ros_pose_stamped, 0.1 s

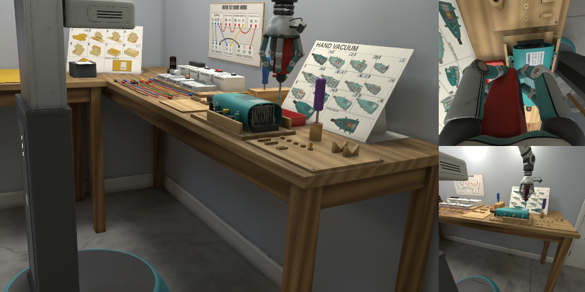R 532 -335 1046, 0 -1 -100, -52 85 -1, 39, tips 0 -29 145, 21 -5 145, 10 24 145, -22 17 145, -29 -14 146. Base. Camera -278 -1449 1179, 47 84 -27, 88 -47 4
pose: {position: {x: 0.5317, y: -0.3354, z: 1.0457}, orientation: {x: -0.272, y: 0.962, z: -0.003, w: 0.000}}
gripper: {position: 0.0387}
thumb: {thumb_x: 0.0000, thumb_y: -0.0286, thumb_z: 0.1453}
index: {index_x: 0.0214, index_y: -0.0049, index_z: 0.1449}
middle: {middle_x: 0.0097, middle_y: 0.0239, middle_z: 0.1446}
ring: {ring_x: -0.0216, ring_y: 0.0172, ring_z: 0.1448}
little: {little_x: -0.0288, little_y: -0.0139, little_z: 0.1459}
base: {forward: 0.0000, left: 0.0000, turn_left: 0.000}

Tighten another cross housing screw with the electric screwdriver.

pose: {position: {x: 0.5318, y: -0.3351, z: 1.0486}, orientation: {x: -0.286, y: 0.958, z: -0.003, w: 0.004}}
gripper: {position: 0.0238}
thumb: {thumb_x: 0.0010, thumb_y: 0.0146, thumb_z: 0.1112}
index: {index_x: -0.0257, index_y: 0.0004, index_z: 0.0999}
middle: {middle_x: -0.0106, middle_y: -0.0150, middle_z: 0.1106}
ring: {ring_x: 0.0082, ring_y: -0.0220, ring_z: 0.1018}
little: {little_x: 0.0244, little_y: 0.0074, little_z: 0.0909}
base: {forward: -0.0001, left: -0.0001, turn_left: 0.000}
